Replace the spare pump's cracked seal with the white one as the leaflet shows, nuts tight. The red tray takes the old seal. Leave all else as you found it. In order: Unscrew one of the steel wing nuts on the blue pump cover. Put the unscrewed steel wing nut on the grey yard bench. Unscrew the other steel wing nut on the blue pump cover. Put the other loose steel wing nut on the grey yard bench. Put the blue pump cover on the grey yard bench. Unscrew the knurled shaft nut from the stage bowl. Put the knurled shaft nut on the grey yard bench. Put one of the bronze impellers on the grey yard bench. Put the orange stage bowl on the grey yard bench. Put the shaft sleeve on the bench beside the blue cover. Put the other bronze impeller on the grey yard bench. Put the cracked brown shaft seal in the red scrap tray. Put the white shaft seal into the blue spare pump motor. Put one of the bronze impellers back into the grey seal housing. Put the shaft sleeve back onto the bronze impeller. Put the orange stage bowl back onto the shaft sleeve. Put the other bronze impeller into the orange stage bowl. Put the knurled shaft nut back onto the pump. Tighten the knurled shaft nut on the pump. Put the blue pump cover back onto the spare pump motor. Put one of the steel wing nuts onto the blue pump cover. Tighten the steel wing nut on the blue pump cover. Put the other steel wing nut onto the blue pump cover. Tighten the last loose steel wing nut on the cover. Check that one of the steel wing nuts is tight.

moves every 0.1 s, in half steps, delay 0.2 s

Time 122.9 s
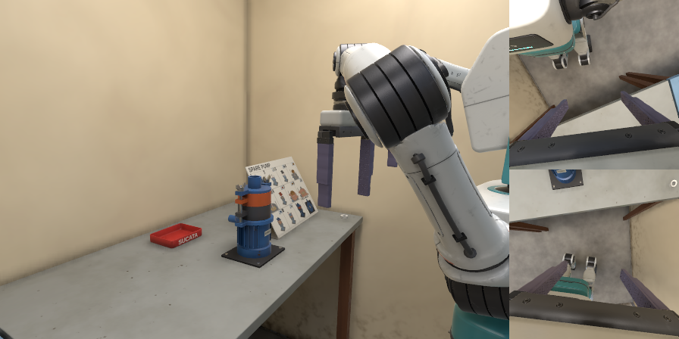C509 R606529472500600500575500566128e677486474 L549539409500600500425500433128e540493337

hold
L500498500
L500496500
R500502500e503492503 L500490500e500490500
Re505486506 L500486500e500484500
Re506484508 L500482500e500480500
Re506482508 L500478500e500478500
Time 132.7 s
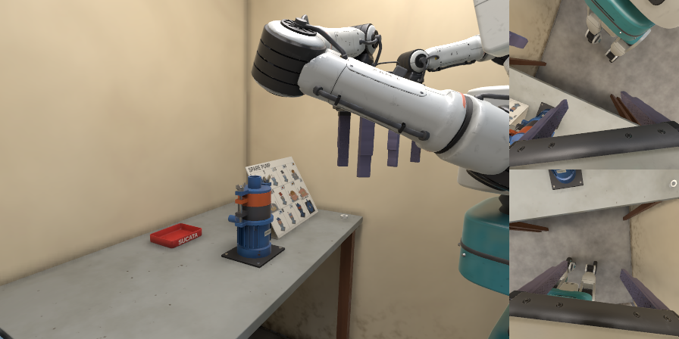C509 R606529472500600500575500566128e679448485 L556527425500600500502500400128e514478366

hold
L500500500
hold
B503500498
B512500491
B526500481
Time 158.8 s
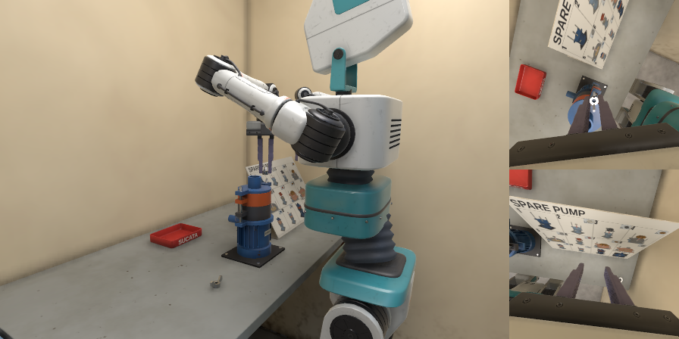C509 R552542591500600500552500585050e625493592 L509541524500600500600500494019e477471455

L417506439498514501500
L415516437497516500500
L419528442497518500500
L424542445498518501500
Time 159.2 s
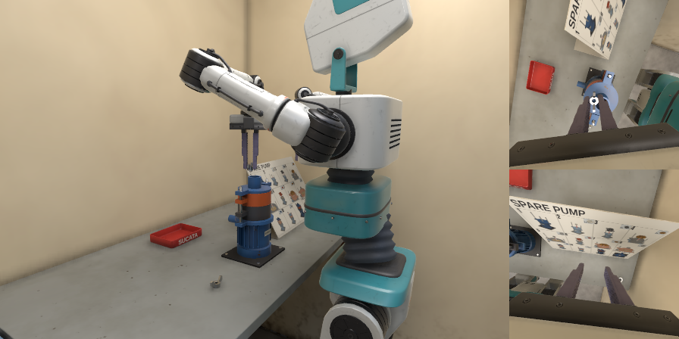C509 R552542591500600500552500585050e625493592 L494541513500600501599500485019e468473439

L431558450498516501500
L438572455500516500500
L448582462500516500500
L456588469500516500500e485540466
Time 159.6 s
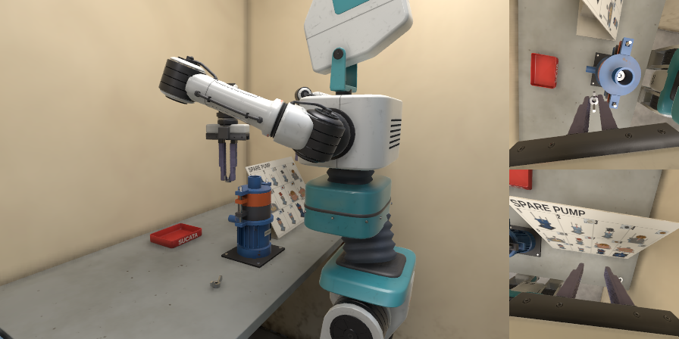C509 R552542591500600500552500585050e625493592 L477554500500600500596500471019e462482426

L462592472501516502500
L462594472501514502500
L462594472498514501500
L460594473500514500500
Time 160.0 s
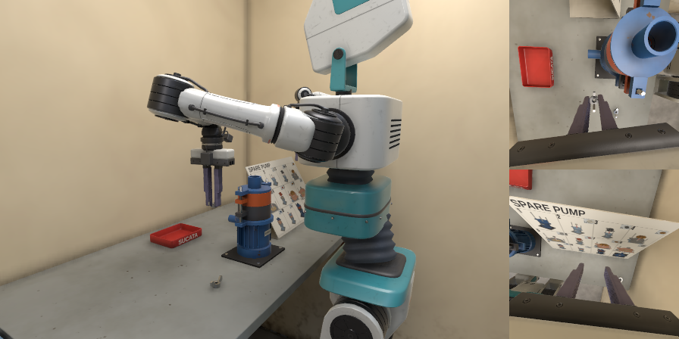C509 R552542591500600500552500585050e625493592 L469571494500600500592500460019e459492420

L460592473501516502500
L464592472501514502500
L472590479500510500500e498540494
L481584487500508500500e499534506
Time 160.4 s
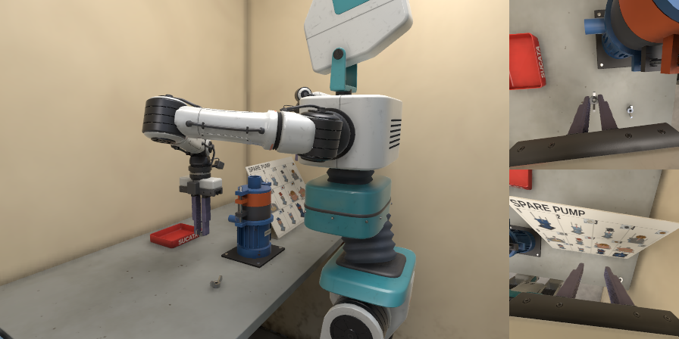C509 R552542591500600500552500585050e625493592 L460592488500600500587500450019e457503416

L489562493
L496538498
L498520501
L500512500500500500521
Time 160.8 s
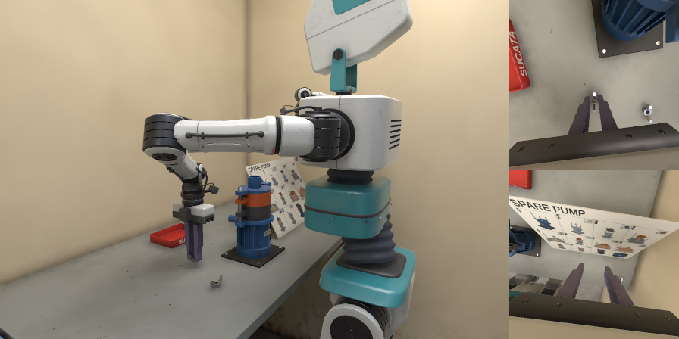C509 R552542591500600500552500585050e625494592 L457609485500600500584500446019e457509417

L500506500
hold
hold
hold
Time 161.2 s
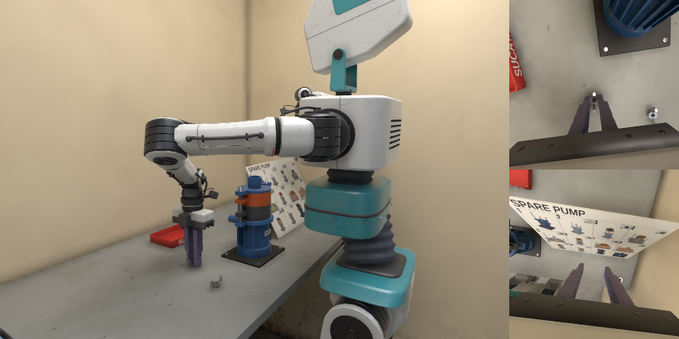C509 R552542591500600500552500585050e625493592 L457610485500600500584500446019e457510418

hold
hold
hold
L500472500
L503442500501500502526
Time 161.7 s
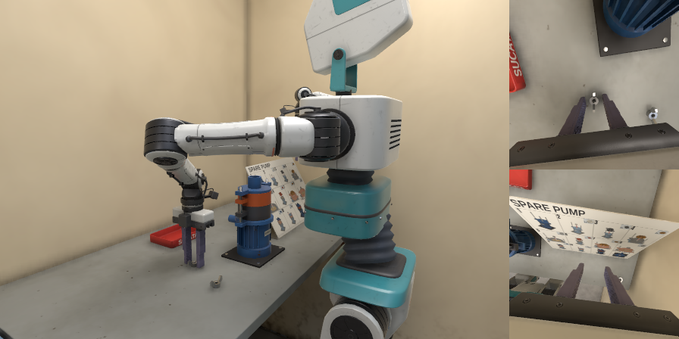C509 R552542591500600500552500585050e625493592 L457611485500600500584500446040e457510418

L507414505
L514398507
L523392512
L531394516e505444503
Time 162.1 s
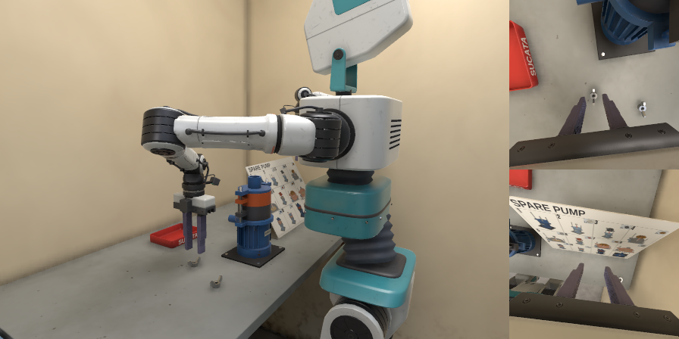C509 R552542591500600500552500585050e625493592 L458593486499600501584501446042e458502414

L534394516
L532394517
L532396517
L536396519
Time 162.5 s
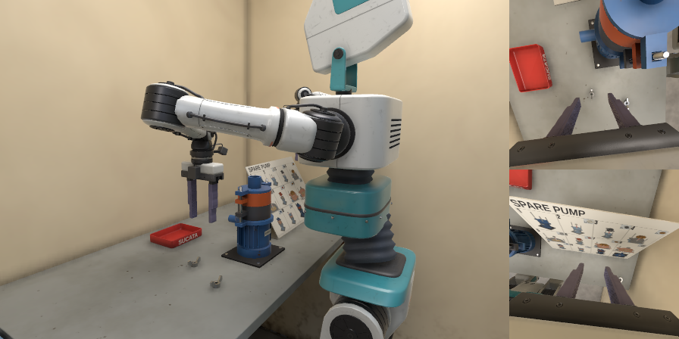C509 R552542591500600500552500585050e625493592 L465570490499600501584501446066e459491415

L542400523
L551406528e519446533
L565418535499500498500
L577434540
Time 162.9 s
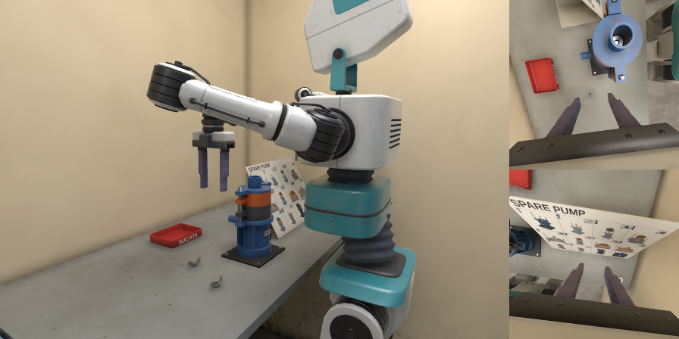C509 R552542591500600500552500585050e625493592 L476545496499600501584501446066e462480420

L586454546
L590472548
L582494544
L566516537
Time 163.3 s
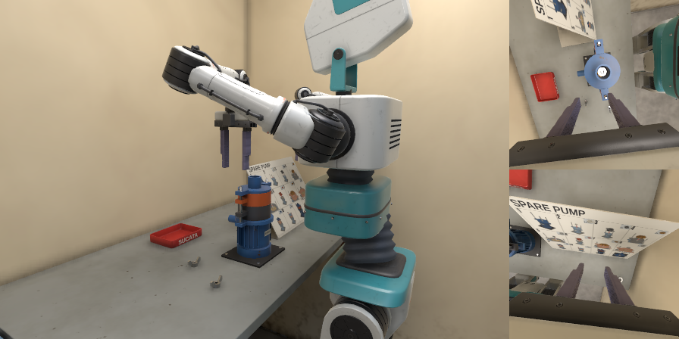C509 R552542591500600500552500585050e625493592 L493537504500600500584500446066e468472434

L539548522e508506535
L515570509
L503564500
L500544500
